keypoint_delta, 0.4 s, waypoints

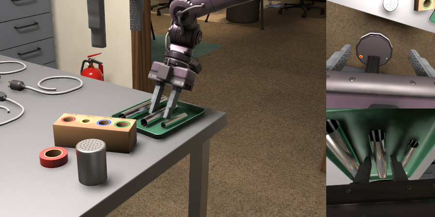R -6 461 1061, -31 87 -40, 79 0 -61, 35. L -70 170 714, 0 100 0, 41 0 91, 110. Camera 482, 0 39 92, 100 0 0

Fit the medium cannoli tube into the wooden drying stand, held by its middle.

R500500500528501478472501521 L500500500500500500500500500
